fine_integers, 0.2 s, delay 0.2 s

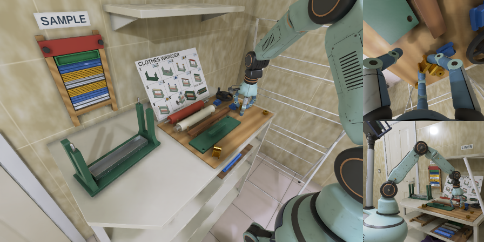R 430 -306 62, 7 -12 -99, 48 -87 14, 49, tips 0 -56 147, 20 6 145, -20 7 145. Base. Camera 102 450 524, 57 -56 -60, -68 -73 3
42977,-30644,6223,29132,7452,514,4948,0,-5590,14705,1991,615,14535,-2045,657,14542,0,0,0

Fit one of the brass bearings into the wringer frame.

45220,-23509,10268,28669,9265,643,3498,0,-5617,14705,222,438,13783,-261,462,13788,-4,-2,0
